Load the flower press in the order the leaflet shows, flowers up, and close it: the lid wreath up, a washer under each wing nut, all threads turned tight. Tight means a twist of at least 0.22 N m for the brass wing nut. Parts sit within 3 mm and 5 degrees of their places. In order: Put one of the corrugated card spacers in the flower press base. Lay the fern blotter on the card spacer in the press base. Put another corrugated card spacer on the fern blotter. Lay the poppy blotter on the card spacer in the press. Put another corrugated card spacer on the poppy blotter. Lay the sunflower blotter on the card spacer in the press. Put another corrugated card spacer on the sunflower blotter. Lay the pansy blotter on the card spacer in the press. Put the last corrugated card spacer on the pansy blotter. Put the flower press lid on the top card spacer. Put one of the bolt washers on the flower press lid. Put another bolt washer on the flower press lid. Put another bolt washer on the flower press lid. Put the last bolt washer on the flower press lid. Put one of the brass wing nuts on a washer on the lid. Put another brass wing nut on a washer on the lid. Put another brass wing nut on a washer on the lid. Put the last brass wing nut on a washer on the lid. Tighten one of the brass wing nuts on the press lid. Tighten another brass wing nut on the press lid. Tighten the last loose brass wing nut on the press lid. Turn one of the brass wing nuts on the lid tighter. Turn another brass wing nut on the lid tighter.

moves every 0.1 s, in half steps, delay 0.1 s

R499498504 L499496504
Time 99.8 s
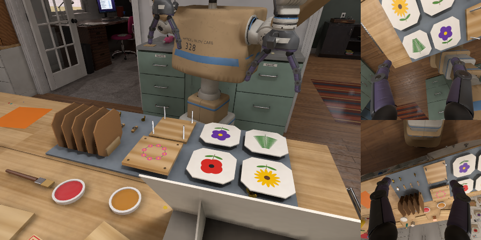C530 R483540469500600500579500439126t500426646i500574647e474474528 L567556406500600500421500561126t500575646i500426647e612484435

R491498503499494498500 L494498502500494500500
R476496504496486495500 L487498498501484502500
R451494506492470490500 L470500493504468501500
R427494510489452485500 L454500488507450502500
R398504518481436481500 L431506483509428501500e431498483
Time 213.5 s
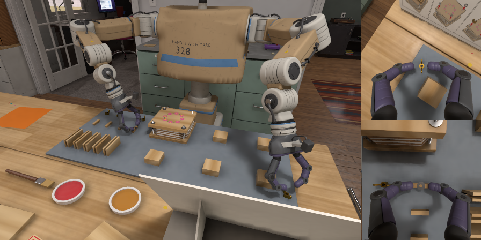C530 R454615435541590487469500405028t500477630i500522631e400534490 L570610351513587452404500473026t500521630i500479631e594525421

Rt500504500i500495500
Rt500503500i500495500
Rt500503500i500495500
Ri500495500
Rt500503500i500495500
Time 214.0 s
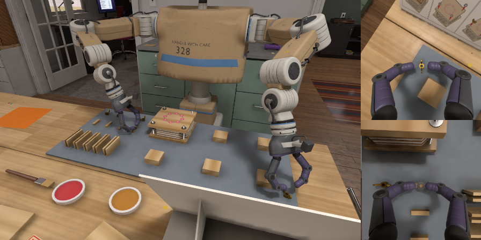C530 R454616435541590487469500405016t500482630i500515631e400534490 L570610351513587452404500473026t500521630i500479631e594525421

Rt500504500i500495500
Rt500499500i500499500
Rt500501499i500497498
Rt500502497i500494496
Rt500503498i500495497
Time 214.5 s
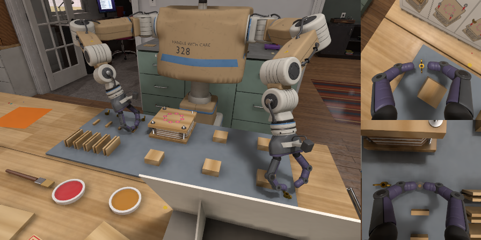C530 R454616435541590487469500405012t500484630i500512631e400534490 L570610351513587452404500473026t500521630i500479631e594525421

R501498504t500504498i500494497
Rt500503499i500496498
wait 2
R501492502
R501486502
R501482502
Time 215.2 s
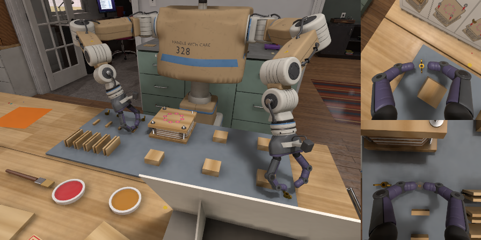C530 R454615435541590487469500405012t500483630i500512631e400534490 L570610351513587452404500473026t500521630i500479631e594525421

R501482502
R503478503
R510470503501498502500
R523456505501494502500
R539442508501492502500
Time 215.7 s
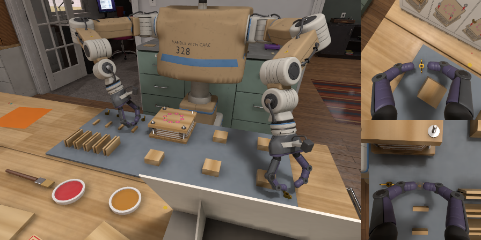C530 R455611435541590487469500405012t500483630i500512631e400531490 L570610351513587452404500473026t500521630i500479631e594525421

R558442510500490500500
R578450514500486500500
R592462517500484500500e543476460
R601472518500484500500
R606480519500486500500
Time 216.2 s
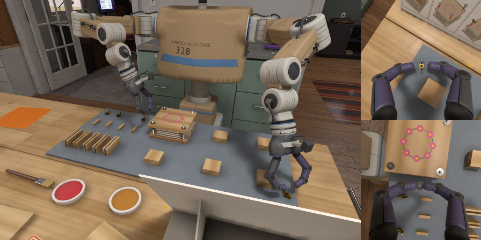C530 R472598438541591491479500402012t500483630i500512631e407524484 L570610351513587452404500473026t500521630i500479631e594525421

R606486519500486500500
R606494519499486498500
R597500518499488498500
R579506515499490498500
R557508512e544504481
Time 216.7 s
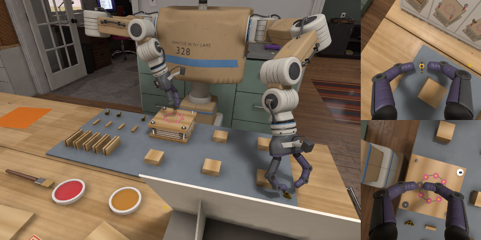C530 R497595442541591496491500400012t500483630i500512631e424523472 L570610351513587452404500473026t500521630i500479631e594525421

R535506509499498498500
R517502507
hold
hold
hold
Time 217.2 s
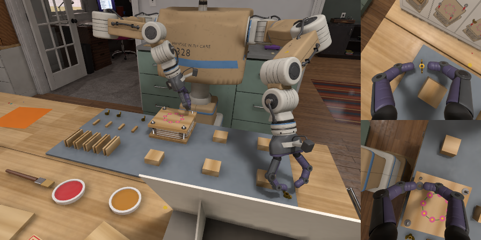C530 R508597444542591497494500400012t500483630i500512631e431524469 L570610351513587452404500473026t500521630i500479631e594525421

hold
hold
R497498503
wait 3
R503498501e503510497 L499502504
R509500501 L499510504
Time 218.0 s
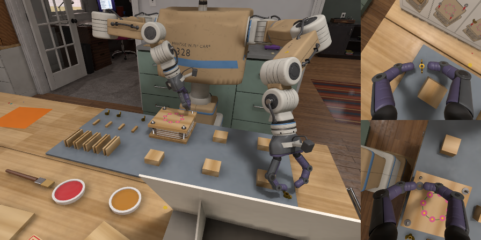C530 R508597444542591497494500400012t500483630i500512631e430524469 L570610351513587452404500473026t500521630i500479631e594525421

R515504499 L499518504
R516506499 L499522503
R513506500 L497522503497502499500e493526498
R509506501 L497522505e497528499
L499512504e497522499
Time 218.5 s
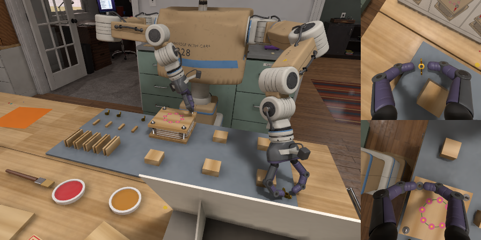C530 R512599444542591497494500400012t500483630i500512631e434526468 L570616351513586452404500474026t500521630i500479631e594529421

L499506503
hold
hold
Lt500495500i500505500
hold
hold
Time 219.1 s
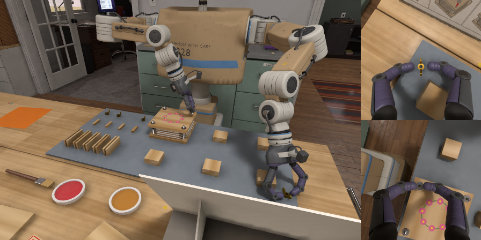C530 R512599444542591497494500400012t500483630i500512631e434526468 L570618351513586451404500474025t500521630i500479630e594532421

Lt500497500i500505500
Li500505500
Lt500498500i500505500
Lt500497500i500505500
Lt500496500i500501500
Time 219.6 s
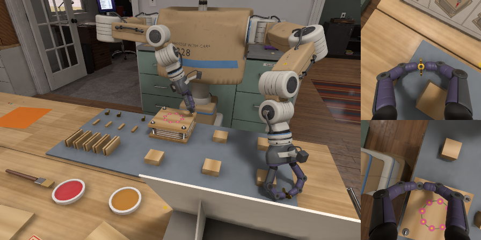C530 R512599444542591497494500400012t500483630i500512631e434526468 L570618351513586451404500474011t500515630i500487631e594532421

Lt500500499i500502498
Lt500499498i500505497
hold
Lt500497499i500505498
hold
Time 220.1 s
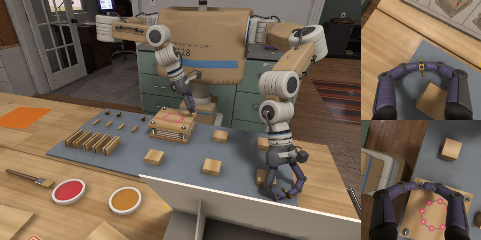C530 R512599444542591497494500400012t500483630i500512631e434526468 L570618351513586451404500474009t500515629i500489630e594532421

hold
hold
hold
L499496504
hold
hold
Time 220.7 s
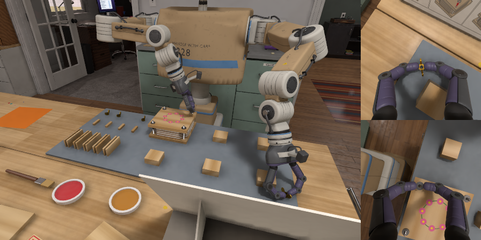C530 R512599444542591497494500400012t500483630i500512631e434526468 L570618351513586451404500474009t500514630i500489630e594532421

hold
R499500503 L499490503
L499484503
R499502504 L499480503
R499502504 L499480504
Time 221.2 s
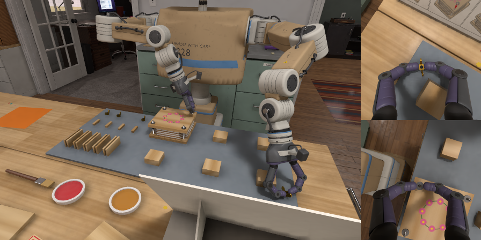C530 R512600444542591497494500400012t500483630i500512631e434527468 L570616351513586451404500474009t500514630i500489630e594531421

R499504503 L497476505502504499500
R501504502 L494470508504510499500
L486456520510524499500
Rt500502499i500497499 L474444530514540497500
R499498503t500501500i500499500 L460446545518556496500
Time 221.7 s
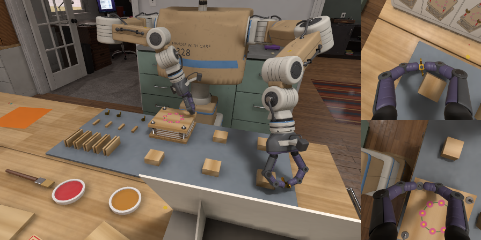C530 R512601444542591498494500400012t500483630i500512631e434528467 L568608354508588454401502486009t500514630i500489630e597526421

Rt500499500i500501500 L448452558518566498500
Rt500496500i500503500 L438462567515564499500
R499496503t500499500i500501500 L432472574511558501500
R499494503t500495500i500508500 L430482579507552502500
R497488503500498500500t500497500 L428486579506546504500
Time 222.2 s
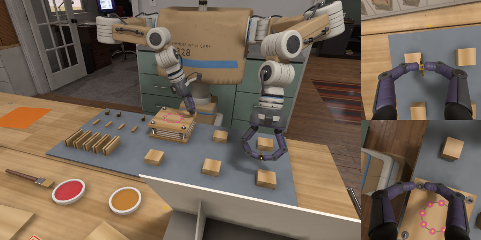C530 R512601444542591497494500400016t500481630i500514631e434528467 L552599370488593466408502540009t500514630i500489630e602516424

R489478506499496503500 L426488580506546504500
R477470508499492503500 L424486581504546505500
R455470515497482505500 L424486581500544506500
R429474520496472506500 L426486580498544507500
R404486528496464508500 L424486581498546507500e478492499
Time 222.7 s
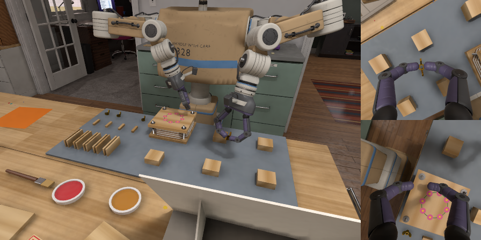C530 R505596446540592500504498400026t500478630i500521631e431524469 L532596390472593476432498573009t500514630i500489630e602514424

R390498531497458510500 L426488580497546510500t500496498i500504499e477494499
R383502533497454510500 L428492579495544510500
R383502533497452510500 L433498576495542510500
R381504534499452509500 L440504567495538510500
R383504533501452508500e458476539 L451508555495532510500
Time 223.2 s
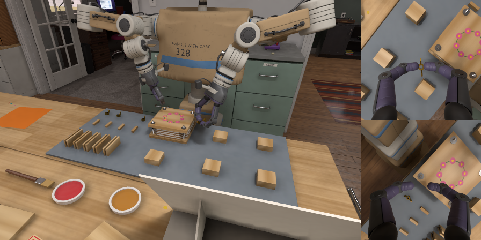C530 R476595453531595510543496410026t500478630i500521631e414519479 L513595411457589486466498594008t500513629i500489631e596513424

R384504533502452506500e467470539 L469506534496520508500
R383502533502452506500e475462538 L484504520497512505500
R383502533501454504500e480472534 L495502510
R386504532503454503500e484482527 L499498504
R386512532505454503500e489494516
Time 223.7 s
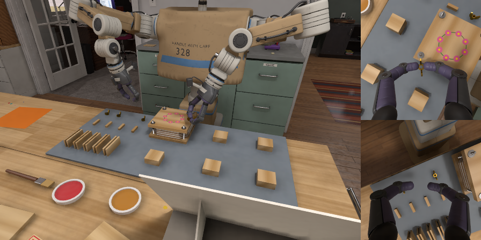C530 R445597462521595521576498435026t500478630i500521631e404512490 L507597417451587490479500598008t500513629i500488631e592515423

R392518530505456503500e494498508
R408534527505460503500e497508499
R424546524504466501500e499518492
R444548517503476501500
R464540512503484501500
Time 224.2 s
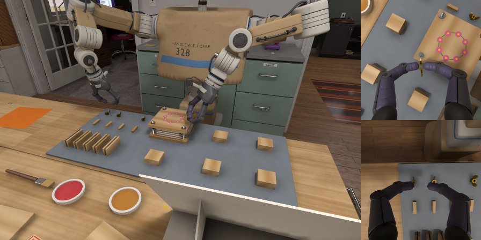C530 R420605469513594531594499466026t500478630i500521631e401512494 L507597417451587490479500598008t500513629i500488631e592515423

R483524506501490502500
R497508503
R501500502
hold
hold
hold
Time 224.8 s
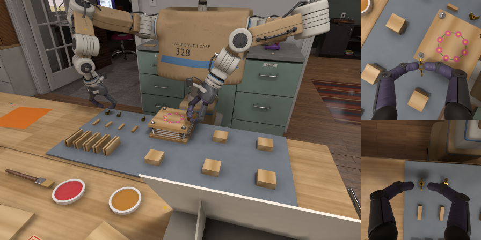C530 R416610469510594533596500471026t500478630i500521631e401516493 L507597417451587490479500598008t500513629i500488631e592515423

hold
L503498501
R505496503 L504498501
hold
R504496501 L503498501
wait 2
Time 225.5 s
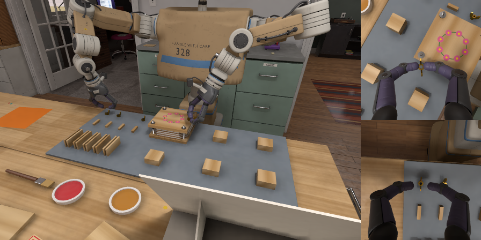C530 R417610469510594532596500471026t500478630i500521631e401515493 L507597417451587490479500598008t500513629i500488631e593515423

R501504502 L496500501
R501510502 L491502499
R503518501501502502500 L485502499
R503524501 L480502498
R503526501500502500500 L476504498498500501500
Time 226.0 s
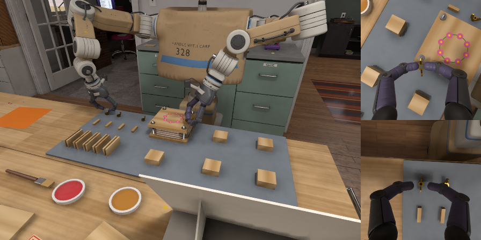C530 R417613469510594533596500470026t500478630i500521631e401517492 L504598416451587490479500598008t500513629i500488631e591516423

R501522502500502500500 L478506499
R501514502 L485504499
R503506501 L494504500
L498502501
hold
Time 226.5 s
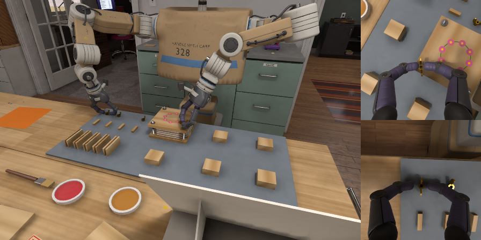C530 R417618469510594533595500469026t500478630i500521630e401521491 L500600416451587489479500598008t500513629i500488631e585518422

Rt500501500
Rt500506500i500495500
hold
Lt500498499i500506497
Rt500503500i500495500
Ri500495500
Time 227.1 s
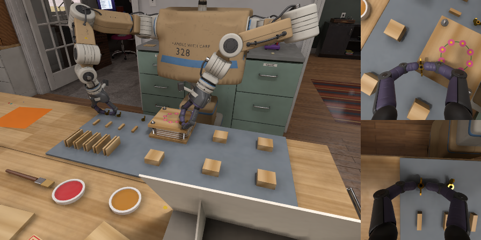C530 R417618469510594533595500469017t500483630i500517630e401521490 L500600416451587489479500598008t500513630i500489631e585518422

Rt500502500
Rt500503500i500495500
Rt500503500i500495500
Rt500499500i500499500
Rt500501499i500497498
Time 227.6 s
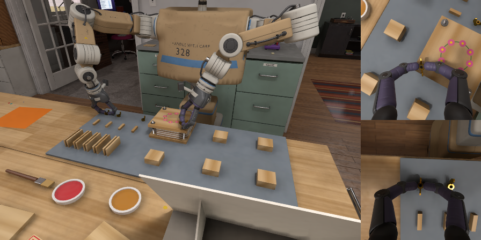C530 R417618469510594533595500469010t500485630i500512631e401521491 L500600416451587489479500598008t500514630i500489630e585518422

Rt500502498i500496497
Rt500503499
Ri500497499
Rt500502500
hold
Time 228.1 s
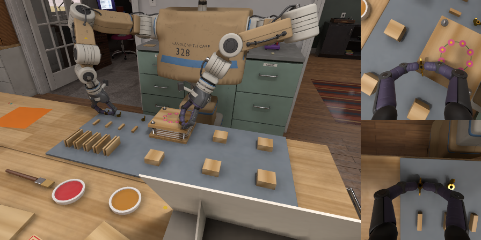C530 R417618469510594533595500469009t500485629i500511630e401521491 L500600416451587489479500598008t500514630i500489630e585518422

hold
R503492503 L503498501
R503486503 L503498501502500499500
R503484501 L503500501
R503482501500502500500 L503502501
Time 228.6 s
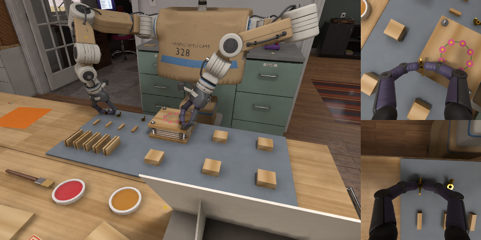C530 R417617469510594533595500470009t500485630i500512630e401520491 L500600415451587490479500598008t500514630i500489630e585518422

R504476501500504500500 L503504501
R508468497498508501500 L503504501
R519458487497522503500 L503502501
R532446476494540506500 L503500501i500503499
R547446465494556506500 Lt500499500i500501500
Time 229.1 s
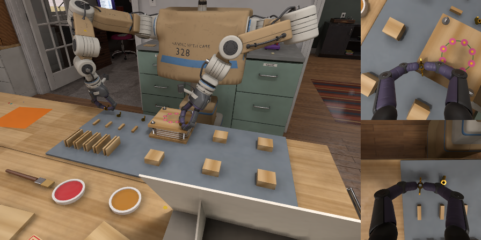C530 R418610468512594530592501462009t500485630i500512630e400517493 L500601415452587490479499598008t500514630i500489630e585519422

R562450454493568504500e504484501 Lt500501500i500499500
R572462444493570504500 Lt500504500i500497500
R580470437494568502500 Lt500506499i500495499
R584476436497566497500t500503499i500496499 L503494501t500510500i500488499
R585478433496568495500i500496498 L503488501t500507501i500490500
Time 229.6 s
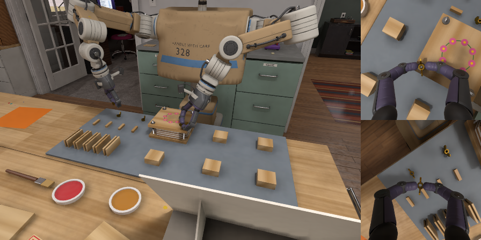C530 R432600456519597517562501421009t500485630i500512630e402514492 L500601415452587490479499598013t500516630i500487631e585519422

R585482433498566494500t500503498i500495498 L511476501t500504500i500493500
R584484431500564494500t500504498i500494497 L523464499
R583490434499560492500e536512463 L546460493
R577496440499554490500 L571458484
R564502451499542492500 L594464479
